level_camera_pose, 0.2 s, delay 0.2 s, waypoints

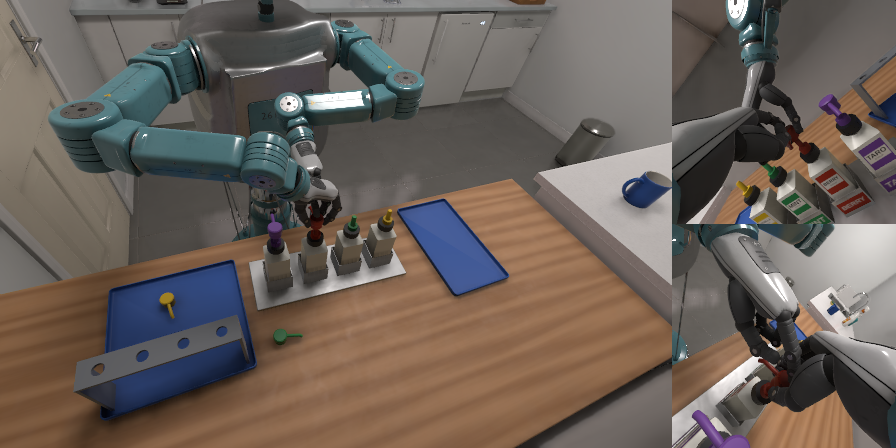R 5 506 457, 0 100 0, 87 0 50, 16, tips 15 30 124, 24 58 125, 6 63 124. L -5 511 509, 21 88 -44, -37 48 80, 0, tips 33 -78 95, 29 -110 122, 5 -40 64. Base. Camera 710, 7 75 66, 100 -10 0
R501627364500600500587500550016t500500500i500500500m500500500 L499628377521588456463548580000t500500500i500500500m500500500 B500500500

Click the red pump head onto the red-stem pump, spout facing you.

R501627364500600500587500549001t502524491i498489495m500488495 L499629377520588457463548580000t501499500
